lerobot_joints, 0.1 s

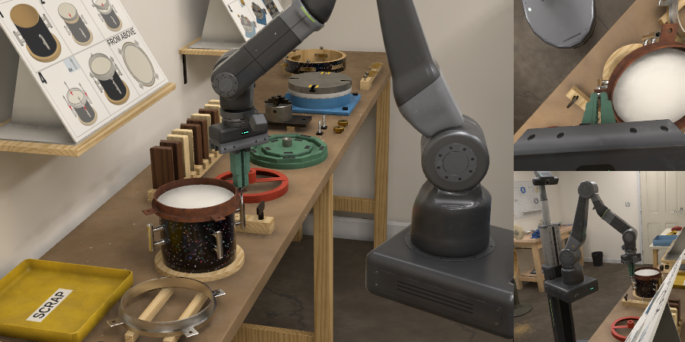R joints -29 29 101 0 50 -133, 449 145 995, 0 0 -100, 31 95 0, 4. Torso joints 509. Base. Camera -594 1350 1618, 60 -72 -36, -78 -63 -3
{"j1.pos": -29.5, "j2.pos": 29.3, "j3.pos": 100.9, "j4.pos": 0.0, "j5.pos": 50.0, "j6.pos": -132.6, "grip.pos": 4, "t1.pos": 509.1, "forward.pos": 0.0, "left.pos": 0.0, "turn_left.pos": 0.0}

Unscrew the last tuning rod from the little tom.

{"j1.pos": -29.5, "j2.pos": 29.3, "j3.pos": 101.0, "j4.pos": -0.1, "j5.pos": 49.9, "j6.pos": -134.5, "grip.pos": 18, "t1.pos": 509.0, "forward.pos": -0.1, "left.pos": 0.0, "turn_left.pos": 0.0}
